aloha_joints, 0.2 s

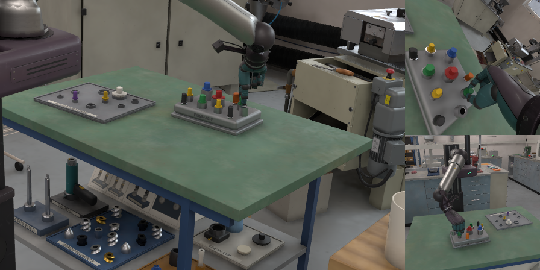R joints 10 86 -38 46 -87 -55 81, 726 -188 72, 4 2 -100, 87 50 4, 3, tips 15 32 124, 19 56 125, 7 45 62, -10 43 56, -22 42 51. Torso joints 877. Base. Camera -863 -917 621, 82 44 -36, 49 -87 7
[0.181, 1.506, -0.668, 0.800, -1.511, -0.961, 1.422, 0.04, 0.015, 0.032, 0.124, 0.019, 0.056, 0.125, 0.007, 0.045, 0.062, -0.010, 0.043, 0.056, -0.022, 0.042, 0.051, 0.877, 0.000, 0.000, 0.000]

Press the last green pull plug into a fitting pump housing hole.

[0.175, 1.492, -0.671, 0.817, -1.516, -0.967, 1.424, 0.00, 0.017, 0.052, 0.117, 0.020, 0.039, 0.117, 0.007, 0.045, 0.062, -0.010, 0.042, 0.056, -0.022, 0.042, 0.051, 0.876, 0.000, 0.000, 0.000]
